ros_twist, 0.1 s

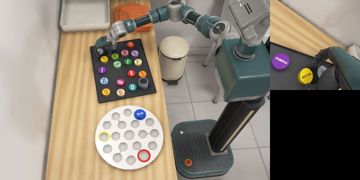R 617 -412 63, 0 0 -100, 98 -20 0, 49, tips 15 15 124, 24 79 125, 6 79 125, -10 41 65, -21 39 60. Base. Camera 532 599 1232, -5 -54 -84, -99 11 -1

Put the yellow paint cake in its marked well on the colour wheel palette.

twist: {linear: {x: 0.009, y: -0.006, z: -0.008}, angular: {x: 0.00, y: 0.00, z: 0.00}}
gripper: {position: 0.049}
thumb: {thumb_x: 0.000, thumb_y: 0.000, thumb_z: 0.000}
index: {index_x: 0.000, index_y: 0.000, index_z: 0.000}
middle: {middle_x: 0.000, middle_y: 0.000, middle_z: 0.000}
ring: {ring_x: 0.000, ring_y: 0.000, ring_z: 0.000}
little: {little_x: 0.000, little_y: 0.000, little_z: 0.000}
cmd_vel: {linear: {x: 0.000, y: 0.000}, angular: {z: 0.00}}
